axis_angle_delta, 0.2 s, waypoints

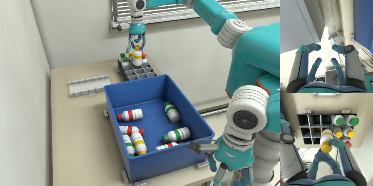R 301 -623 192, 0 0 -100, -84 -54 0, 72, tips 0 -102 102, 18 0 127, 0 -17 79, -19 0 127. L 482 123 200, -1 1 -100, 27 -96 -1, 43, tips 0 28 123, 28 0 123, 0 -28 123, -28 0 123. Base. Camera 818 296 693, -40 -69 -60, -86 50 -1

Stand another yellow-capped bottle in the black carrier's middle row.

right position: 0.0 0.0 -1.4; rotation: 0.50 -0.85 0.15 0.2; gripper: 7.2; thumb: 0.0 0.0 0.0; index: -0.7 0.0 -0.3; middle: 0.0 0.0 0.0; ring: 0.6 0.0 -0.2
left position: 0.0 0.0 0.0; rotation: 0.47 0.35 -0.81 0.2; gripper: 4.3; thumb: 0.0 0.0 0.0; index: 0.0 0.0 0.0; middle: 0.0 0.0 0.0; ring: 0.0 0.0 0.0
base: 0.0 0.0 -0.1
